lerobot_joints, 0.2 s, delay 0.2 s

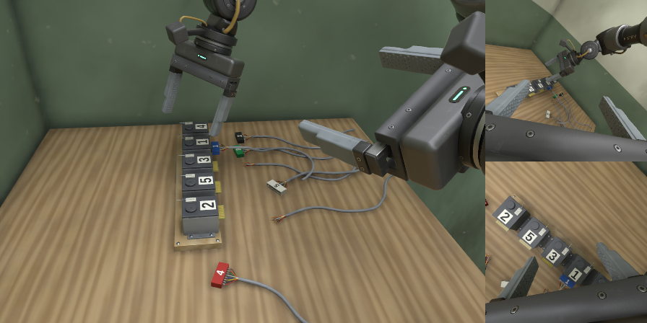R joints 125 -19 133 107 59 3 -42, 589 -285 134, 34 15 -93, 75 -64 17, 92. L joints 66 34 -45 139 -50 -25 -50, 444 -3 287, 37 -91 -17, -80 -40 44, 110. Torso joints 685. Base. Camera 621 313 428, -17 -82 -54, -98 19 3
{"right_j1.pos": 125.4, "right_j2.pos": -19.3, "right_j3.pos": 133.0, "right_j4.pos": 106.6, "right_j5.pos": 58.5, "right_j6.pos": 2.9, "right_j7.pos": -42.2, "right_grip.pos": 84, "left_j1.pos": 65.7, "left_j2.pos": 33.7, "left_j3.pos": -45.5, "left_j4.pos": 139.4, "left_j5.pos": -49.8, "left_j6.pos": -25.0, "left_j7.pos": -50.1, "left_grip.pos": 100, "t1.pos": 684.6, "forward.pos": 0.0, "left.pos": 0.0, "turn_left.pos": 0.0}

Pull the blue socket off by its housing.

{"right_j1.pos": 129.4, "right_j2.pos": -18.5, "right_j3.pos": 137.6, "right_j4.pos": 115.9, "right_j5.pos": 50.8, "right_j6.pos": -2.0, "right_j7.pos": -32.9, "right_grip.pos": 79, "left_j1.pos": 65.7, "left_j2.pos": 33.7, "left_j3.pos": -45.5, "left_j4.pos": 139.4, "left_j5.pos": -49.8, "left_j6.pos": -24.9, "left_j7.pos": -50.0, "left_grip.pos": 100, "t1.pos": 683.9, "forward.pos": -0.2, "left.pos": 0.0, "turn_left.pos": 0.0}
